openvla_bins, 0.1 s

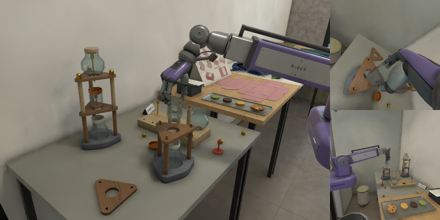R 34 -37 875, -1 91 40, -80 23 -55, 49, tips 15 15 122, 24 78 123, 6 78 123, -8 28 64, -17 31 56. Base. Camera 587, 2 -92 -40

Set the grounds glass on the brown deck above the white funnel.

127 134 128 127 127 126 92 128 128 128 128 128 128 128 128 128 128 128 128 128 128 128 128 128 128
